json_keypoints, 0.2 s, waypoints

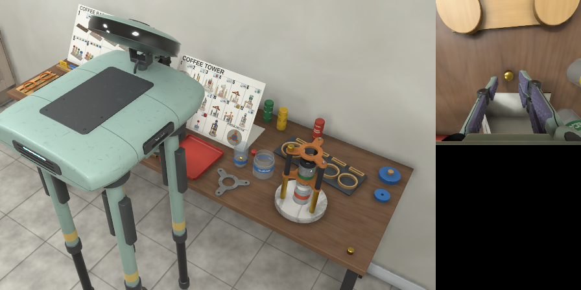R 642 343 51, 0 -1 -100, 100 0 0, 40. Base. Camera -649 -772 1253, 63 40 -66, 55 -84 2
{"arm": {"points": [642.1, 343.7, 170.6, 612.2, 343.0, 50.6, 672.2, 343.0, 50.6]}, "base": [0.0, 0.0, 0.000]}

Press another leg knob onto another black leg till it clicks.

{"arm": {"points": [642.0, 345.2, 157.6, 612.0, 344.4, 37.6, 672.0, 344.4, 37.6]}}
